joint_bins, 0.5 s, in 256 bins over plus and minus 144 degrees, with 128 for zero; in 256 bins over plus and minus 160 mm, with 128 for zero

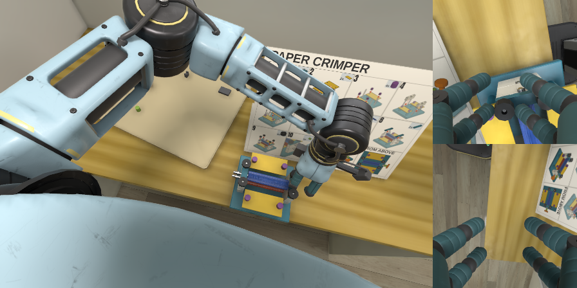R joints 101 91 -75 130 107 -110 28, 323 -343 305, 0 0 -100, 97 24 0, 40, tips 19 -28 131, 19 28 131, -19 28 131, -19 -28 132. L joints 92 -6 -107 91 -88 68 -94, 334 -131 99, -2 -8 -100, -98 18 0, 29, tips 19 23 131, 19 -22 131, -19 -19 130, -19 19 129. Torso joints 758. Base. Head 19 63. Camera 113 18 598, 43 15 -89, 33 -94 0

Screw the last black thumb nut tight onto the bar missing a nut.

128 128 128 128 128 128 128 90 128 128 128 128 128 128 128 128 128 128 128 128 130 127 127 128 126 129 184 67 128 128 128 128 128 128 128 125 129 128 130 129 128 128 128 128 128 128
